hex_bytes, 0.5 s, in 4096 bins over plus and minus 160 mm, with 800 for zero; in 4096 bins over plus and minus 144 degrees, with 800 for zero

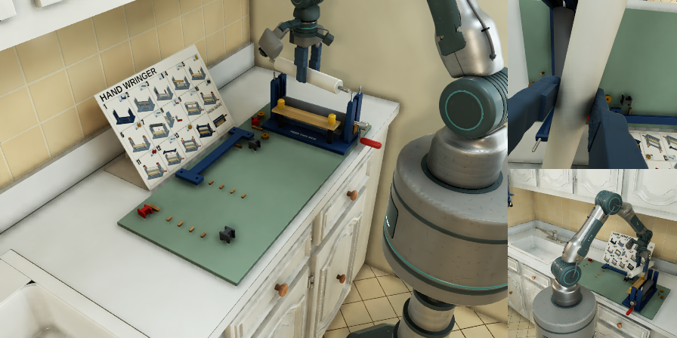R 134 623 1296, -1 100 -1, -71 -1 -70, 41. Base. Camera 852, -1 60 80, 100 2 0

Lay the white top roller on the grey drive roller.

8125D8A037FF7FD764A8F800800800
